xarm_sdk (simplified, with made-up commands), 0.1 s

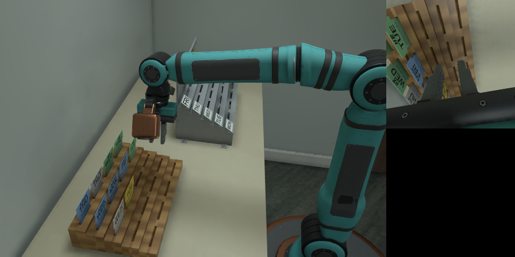R 635 -64 194, 0 12 -99, -100 7 1, 24. Base. Camera 473 739 812, 5 -82 -58, -99 -9 4
arm.set_servo_cartesian([634.8, -63.6, 193.9, 179.7, 7.0, -93.8])
arm.set_gripper_position(189)
base.move(0.0, 0.0, 0.0)

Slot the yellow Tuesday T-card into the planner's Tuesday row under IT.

arm.set_servo_cartesian([667.0, 2.7, 181.7, 179.9, 7.5, -93.7])
base.move(0.0, 0.2, 0.0)
